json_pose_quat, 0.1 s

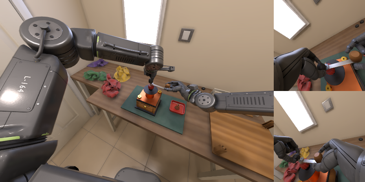R 545 -85 229, 22 91 -36, 97 -24 0, 18, tips 13 18 104, 13 61 105, 5 36 62, -8 34 56, -18 33 50. L 562 6 247, 0 0 -100, -99 -11 0, 11, tips 13 -23 104, 12 -56 105, 6 -38 53, -8 -36 47, -18 -35 43. Base. Camera 135 13 576, 70 13 -70, 18 -98 0
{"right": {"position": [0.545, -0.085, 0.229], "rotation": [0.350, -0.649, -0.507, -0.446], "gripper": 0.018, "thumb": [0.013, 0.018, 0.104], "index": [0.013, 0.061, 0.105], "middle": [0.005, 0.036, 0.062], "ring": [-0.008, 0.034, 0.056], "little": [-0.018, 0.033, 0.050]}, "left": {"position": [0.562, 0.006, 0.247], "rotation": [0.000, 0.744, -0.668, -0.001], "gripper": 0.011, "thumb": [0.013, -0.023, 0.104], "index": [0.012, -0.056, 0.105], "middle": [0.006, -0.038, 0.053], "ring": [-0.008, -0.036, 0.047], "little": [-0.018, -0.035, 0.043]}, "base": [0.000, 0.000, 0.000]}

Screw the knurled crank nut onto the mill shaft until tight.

{"right": {"rotation": [0.351, -0.649, -0.507, -0.446], "middle": [0.006, 0.036, 0.062], "ring": [-0.009, 0.034, 0.056]}, "left": {"position": [0.562, 0.006, 0.245], "gripper": 0.000, "thumb": [0.013, -0.035, 0.101], "index": [0.015, -0.044, 0.102]}}
